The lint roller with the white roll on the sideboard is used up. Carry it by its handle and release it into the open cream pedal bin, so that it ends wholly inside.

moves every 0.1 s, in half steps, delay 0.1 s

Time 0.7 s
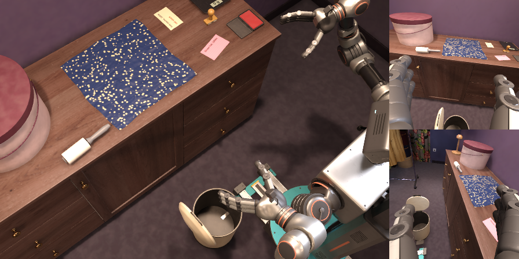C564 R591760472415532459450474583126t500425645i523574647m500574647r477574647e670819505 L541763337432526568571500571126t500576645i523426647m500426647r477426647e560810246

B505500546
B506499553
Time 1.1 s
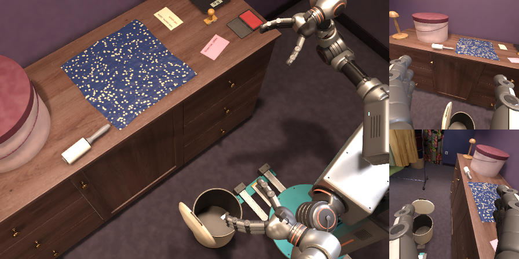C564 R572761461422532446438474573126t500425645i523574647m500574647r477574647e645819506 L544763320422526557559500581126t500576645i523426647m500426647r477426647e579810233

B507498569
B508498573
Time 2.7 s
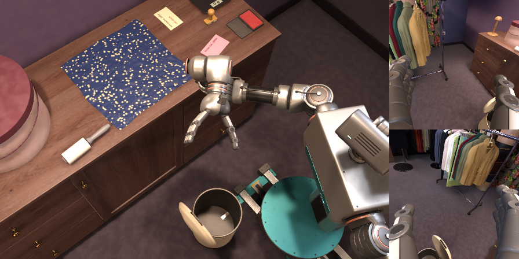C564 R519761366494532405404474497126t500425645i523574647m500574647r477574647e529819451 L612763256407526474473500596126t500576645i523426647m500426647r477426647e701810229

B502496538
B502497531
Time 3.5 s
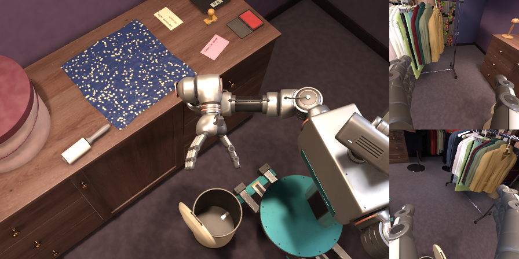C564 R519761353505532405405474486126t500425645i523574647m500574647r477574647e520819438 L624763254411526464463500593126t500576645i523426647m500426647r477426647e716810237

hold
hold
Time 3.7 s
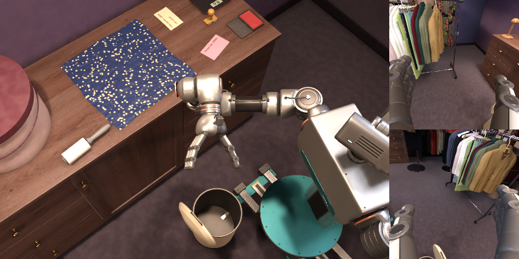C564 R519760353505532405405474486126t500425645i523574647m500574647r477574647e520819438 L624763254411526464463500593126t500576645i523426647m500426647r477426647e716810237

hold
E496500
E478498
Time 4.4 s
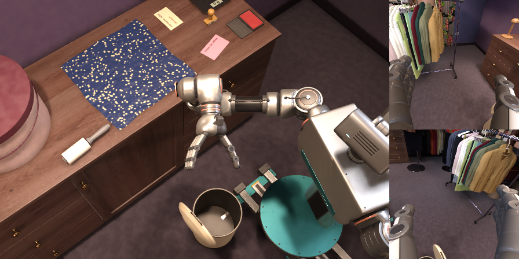C564 R519760353505532405405474486126t500425645i523574647m500574647r477574647e520819438 L624763254411526464463500593126t500576645i523426647m500426647r477426647e716810237

E370488
E384489
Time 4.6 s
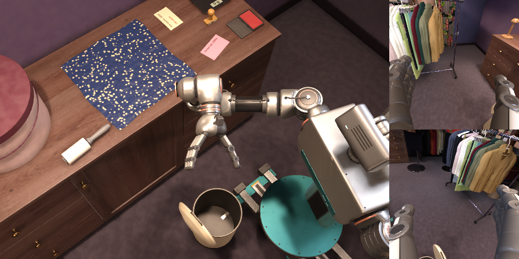C564 R519760353505532405405474486126t500425645i523574647m500574647r477574647e520819438 L624763254411526464463500593126t500576645i523426647m500426647r477426647e716810237

E413492
E448495
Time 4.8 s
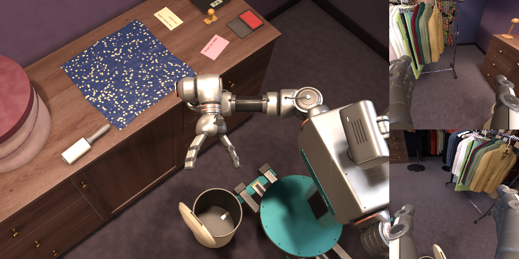C564 R519760353505532405405474486126t500425645i523574647m500574647r477574647e520819438 L624763254411526464463500593126t500576645i523426647m500426647r477426647e716810237

hold
hold
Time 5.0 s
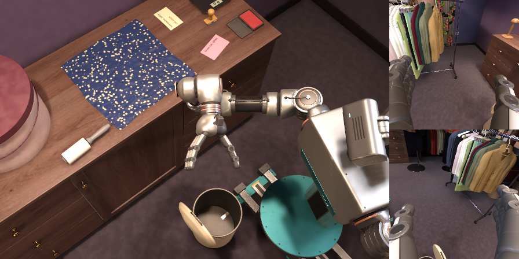C564 R519760353505532405405474486126t500425645i523574647m500574647r477574647e520819438 L624763254411526464463500593126t500576645i523426647m500426647r477426647e716810237

hold
hold
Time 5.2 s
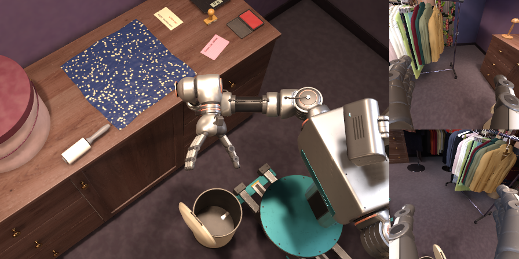C564 R519760353505532405405474486126t500425645i523574647m500574647r477574647e520819438 L624763254411526464463500593126t500576645i523426647m500426647r477426647e716810237

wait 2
R483508510504504500500t500503500i500497500m500497500r500497500
R466516521508508499500t500509500i500491500m500491500r500491500
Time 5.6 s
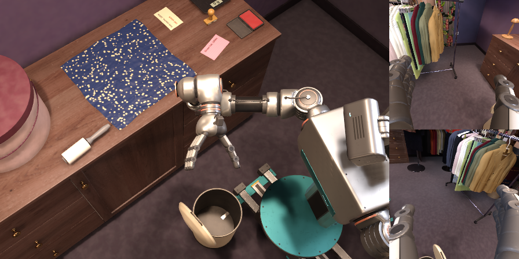C564 R519761353504532405404474486126t500425645i523574647m500574647r477574647e520819439 L624763254411526464463500593126t500576645i523426647m500426647r477426647e716810237

R450522530514512501500t500512500i500488500m500488500r500488500
R443526535522518500500t500510500i500489500m500489500r500489500
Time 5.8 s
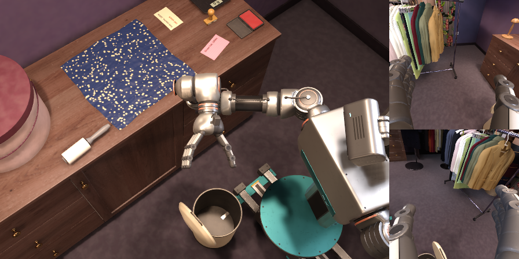C564 R514763356501536407404474489120t500430646i523568647m500568647r477568647e520818443 L624763254411526464463500593126t500576645i523426647m500426647r477426647e716810237

R439526537524524500500t500508499i500490499m500490499r500490499
R437526538524526502500t500507499i500489499m500489499r500489499
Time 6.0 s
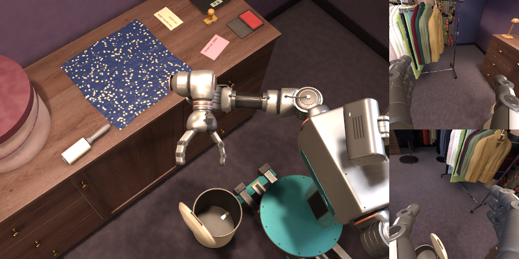C564 R507766360494544410403475494107t500436646i523561647m500561647r477561647e520815447 L624763254411526464463500593126t500576645i523426647m500426647r477426647e716810237

R435528538526526502500t500506500i500489500m500489500r500489500
R435530538526524502500t500507500i500488500m500488500r500488500
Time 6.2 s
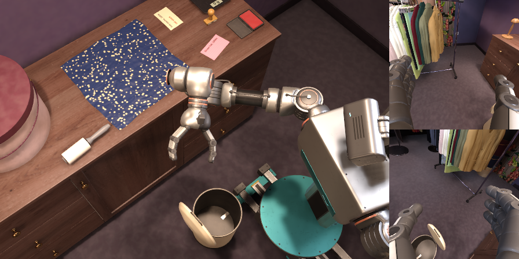C564 R500769364485552416403475501096t500440645i523554646m500554646r477554646e521812451 L624763254411526464463500593126t500576645i523426647m500426647r477426647e716810237

R437530538524526502500t500507500i500487500m500487500r500487500
R437530536524526502500t500509500i500488500m500488500r500488500
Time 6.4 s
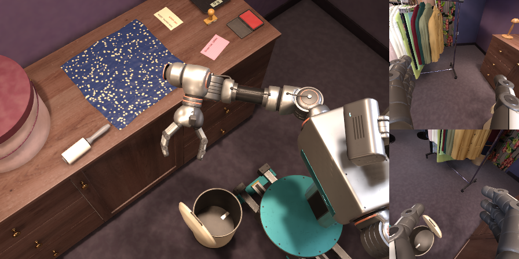C564 R492773369478560423404474508087t500443645i523547647m500547647r477547647e521809454 L624763254411526464463500593126t500576645i523426647m500426647r477426647e716810237

R437530536524526504500t500509500i500488500m500488500r500488500
R435530536522528504500t500510499i500494500m500494500r500494500e503484512
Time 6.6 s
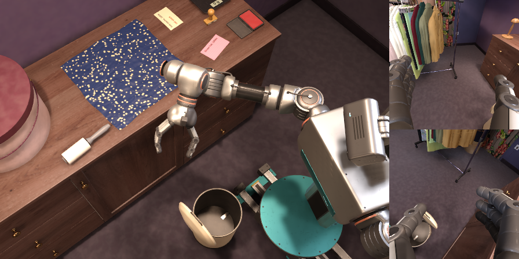C564 R485777373470566432405472515075t500447645i523540647m500540647r477540647e522806455 L624763254411526464463500593126t500576645i523426647m500426647r477426647e716810237

R437532536522528504500t500510500i500495500m500495500r500495500e501486506
R437534534522526504500t500510500i500496500m500496500r500496500
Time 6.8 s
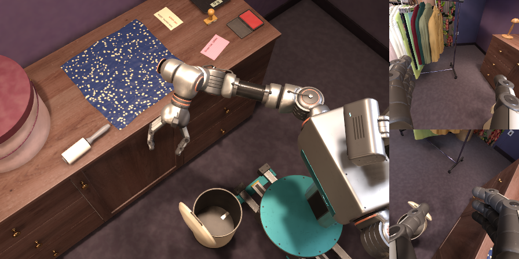C564 R478780377462571441407469522065t500452645i523536647m500536647r477536647e522805456 L624763254411526464463500593126t500576645i523426647m500426647r477426647e716810237

R437534534522526504500t500510500
R437534536523528506500t500502500i500498500m500498500r500498500
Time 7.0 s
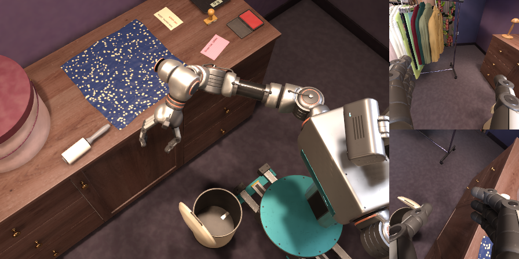C564 R470784381456576451410466528058t500458645i523534647m500534647r477534647e522803457 L624763254411526464463500593126t500576645i523426647m500426647r477426647e716810236

R437534536523528506500t500511498i500493499m500493499r500493499
R439536533521528506500t500504500i500499500m500499500r500499500
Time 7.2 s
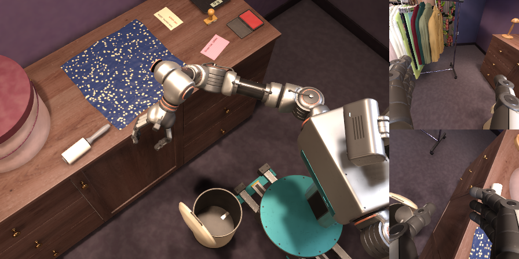C564 R463788386450578463414462535054t500461645i523532647m500532647r477532647e522801457 L624763254411526464463500593126t500576645i523426647m500426647r477426647e716810237

R438538530521528508500t500505500
R438540530521526508500
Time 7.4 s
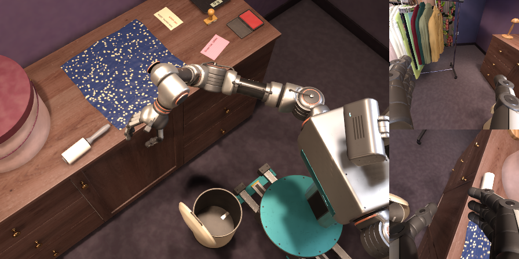C564 R456792390445580475419457540047t500465645i523530646m500530646r477530646e522800456 L624763254411526464463500593126t500576645i523426647m500426647r477426647e716810237

R440542529521526508500
R440544529521528508500t500501500
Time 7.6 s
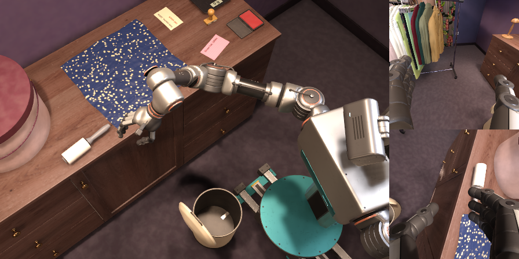C564 R449797393441580487425452544048t500466645i523531647m500531647r477531647e522800455 L624763254411526464463500593126t500576645i523426647m500426647r477426647e716810237

R440548527521528508500
R442550525521526510500
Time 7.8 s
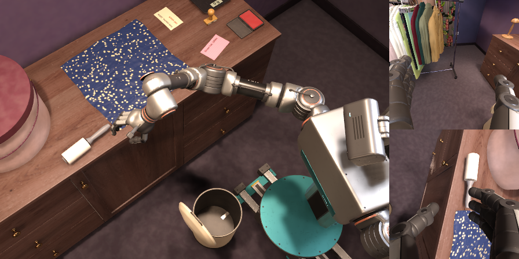C564 R442802397438579500431446548047t500466645i523531647m500531647r477531647e521800453 L624763254411526464463500593126t500576645i523426647m500426647r477426647e716810237

R448548523519524510500e494492480
R454546520517522509500e496490480
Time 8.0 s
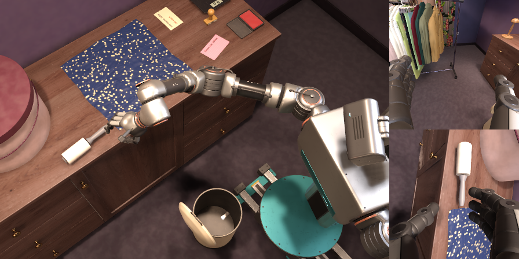C564 R436808401437576512438440550047t500466645i523531647m500531647r477531647e521799451 L624763254411526464463500593126t500576645i523426647m500426647r477426647e716810237

R461544517515520509500e496490480
R467542511513516507500
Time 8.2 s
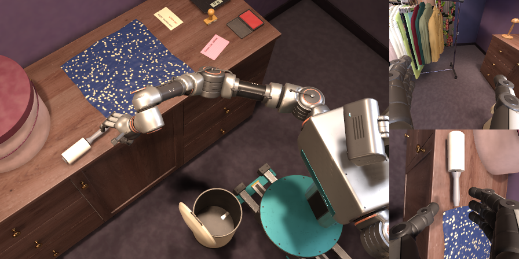C564 R431812403436573523444435551047t500466645i523531647m500531647r477531647e520798449 L625763254411526464463500593126t500576645i523426647m500426647r477426647e716810237

R475532508508508505500
R482524506504504504500
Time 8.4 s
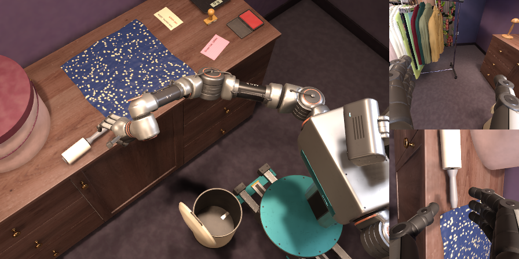C564 R427816405436571529448432551047t500466645i523531647m500531647r477531647e520799447 L624763254411526464463500593126t500576645i523426647m500426647r477426647e716810237

R492514505
R498504500
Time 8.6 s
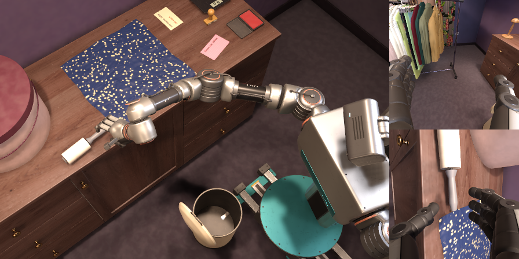C564 R426819406435570531449430551047t500466645i523531647m500531647r477531647e520799446 L624763254411526464463500593126t500576645i523426647m500426647r477426647e716810237

hold
hold
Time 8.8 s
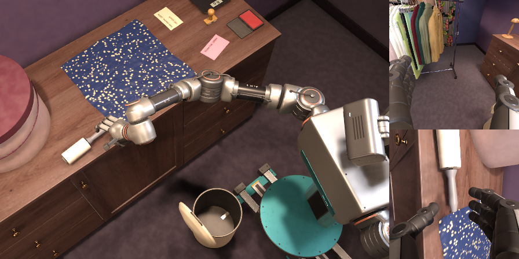C564 R426819406435570531450430551047t500466645i523531647m500531647r477531647e520799446 L624763254411526464463500593126t500576645i523426647m500426647r477426647e716810237

R488516505t500503500i500497500m500497500r500497500
R475534510t500508500i500492500m500492500r500492500
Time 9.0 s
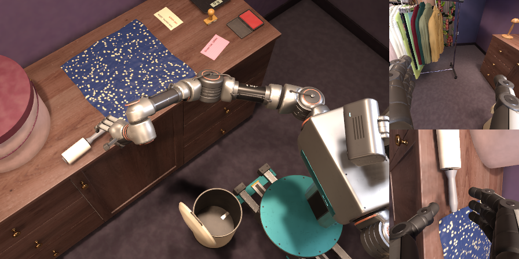C564 R425820406435569531450430551047t500467645i523531647m500531647r477531647e520800446 L625763254411526464463500593126t500576645i523426647m500426647r477426647e716810237

R465546515t500503500i500499500m500499500r500499500
R461550517t500511498i500495499m500495499r500495499
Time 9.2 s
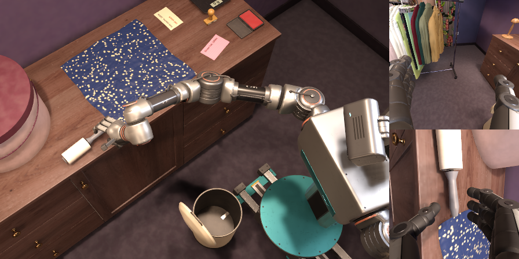C564 R421825408435570531449430551038t500471645i523527647m500527647r477527647e519802445 L624763254411526464463500593126t500576645i523426647m500426647r477426647e716810237

R465544517t500503500i500496500m500496500r500496500
R473534512t500505500
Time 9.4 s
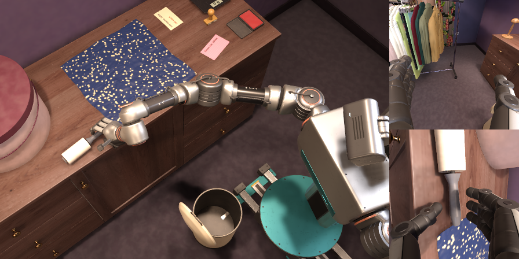C564 R417830410435570531449431551033t500474644i523525646m500525646r477525646e519803443 L624763254411526464463500593126t500576645i523426647m500426647r477426647e716810237

R481524510t500503501i500496501m500496501r500496501e499496494
R487516507500500500500t500504500i500495500m500495500r500495500
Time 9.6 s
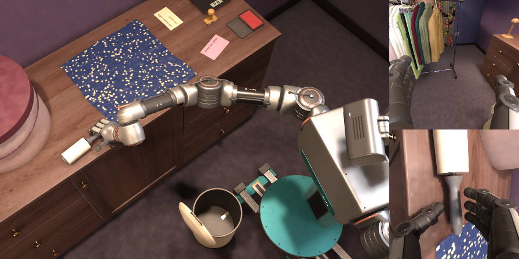C564 R415833410435570531449430551030t500475645i523523647m500523647r477523647e519803442 L624763254411526464463500593126t500576645i523426647m500426647r477426647e716810237

R492506505t500504500i500495500m500495500r500495500
Rt500505500i500494500m500494500r500494500
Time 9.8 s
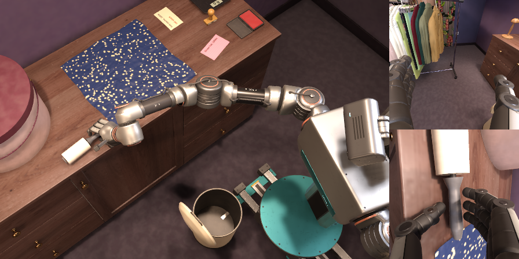C564 R414834411435570531449431551025t500478645i523520647m500520647r477520647e519803442 L625763254411526464463500593126t500576645i523426647m500426647r477426647e716810237

Ri500495500m500495500r500495500
Rt500504500i500495500m500495500r500495500
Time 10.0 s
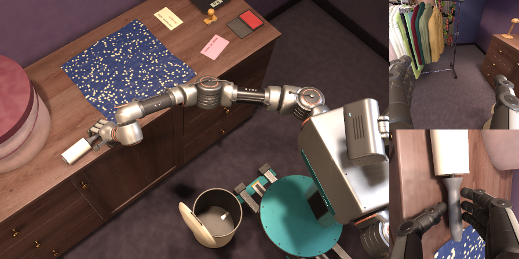C564 R414834411435570531449431551019t500480645i523517647m500517647r477517647e519803442 L624763254411526464463500593126t500576645i523426647m500426647r477426647e716810237

Rt500505500i500495500m500494500r500495500
Rt500499500i500495500m500499500r500497500
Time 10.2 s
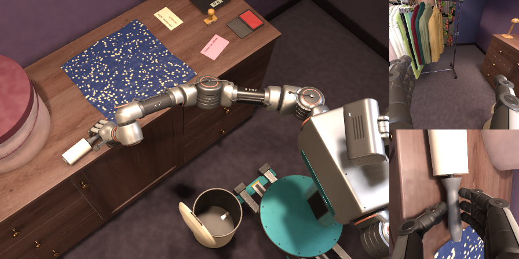C564 R414834411435570531449430551017t500481645i523515647m500516647r477516647e519803442 L624763254411526464463500593126t500576645i523426647m500426647r477426647e716810237

Rt500505499i500497499m500497499r500497499
Rt500516493i500492496m500491496r500492496
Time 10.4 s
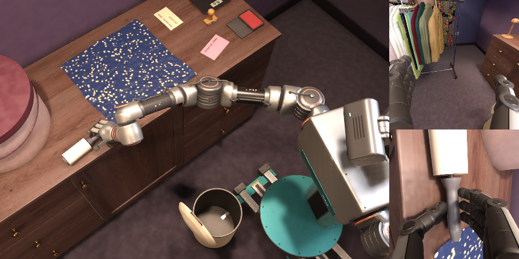C564 R414834411435570531449430551018t500480645i523514647m500516647r477515647e519803442 L624763254411526464463500593126t500576645i523426647m500426647r477426647e716810237

R500498500t500527487i500488494m500486494r500487494
R500484498t500529485i500486494m500484494r500486494
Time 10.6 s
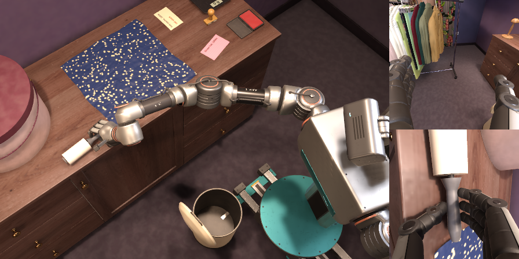C564 R414834411435570531449431551015t500482645i523513646m500514646r477514646e519803442 L624763254411526464463500593126t500576645i523426647m500426647r477426647e716810237

R502466498i500486494r500486494
R507448491500500502500
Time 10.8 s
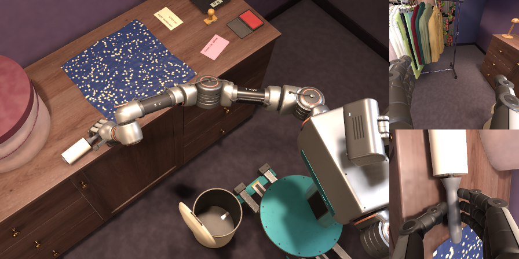C564 R414831411435570531449431551014t500483644i523513646m500515647r477513646e519801441 L624763254411526464463500593126t500576645i523426647m500426647r477426647e716810237

R515438483503500506500m500484493
R520444478503500508500
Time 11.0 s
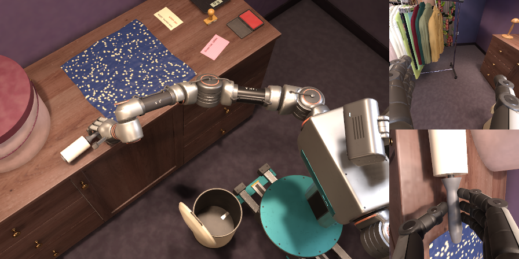C564 R415824409434568531450429550014t500483644i523513646m500515647r477513646e519798441 L624763254411526464463500593126t500576645i523426647m500426647r477426647e716810237

R522456474503500508500
R522470476503500506500
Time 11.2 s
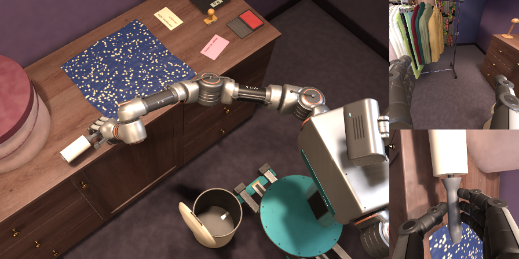C564 R418819406432566532453427549014t500483644i523513646m500514647r477513646e519796442 L624763254411526464463500593126t500576645i523426647m500426647r477426647e716810237

R518482478502500504500
R509492489
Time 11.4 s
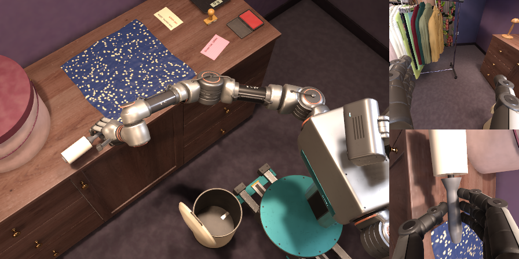C564 R420816404431564533454426549014t500483644i523513646m500514647r477513646e519795442 L624763254411526464463500593126t500576645i523426647m500426647r477426647e716810237

hold
R500500500
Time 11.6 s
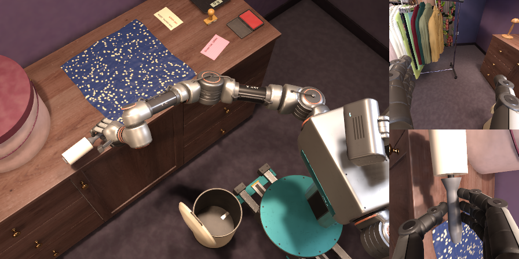C564 R420816404431564533454426549014t500483644i523513646m500514647r477513646e519795442 L624763254411526464463500593126t500576645i523426647m500426647r477426647e716810237

hold
R504500498
R519504490502498500500
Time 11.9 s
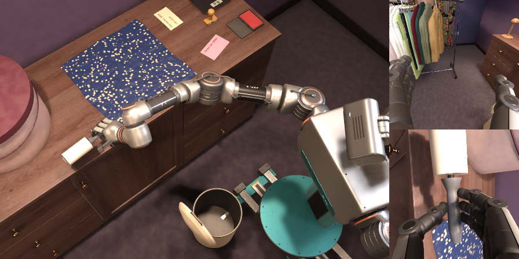C564 R420816403431565533454426549014t500483644i523513646m500514647r477513646e519795442 L624763254411526464463500593126t500576645i523426647m500426647r477426647e716810237

R537510483504494500500
R550516480510488497500
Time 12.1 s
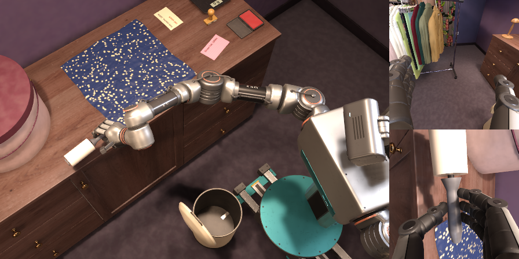C564 R424817401430564532453425546014t500483644i523513646m500514647r477513646e520796444 L624763254411526464463500593126t500576645i523426647m500426647r477426647e716810237

R556522479518482496500
R557524481524476494500
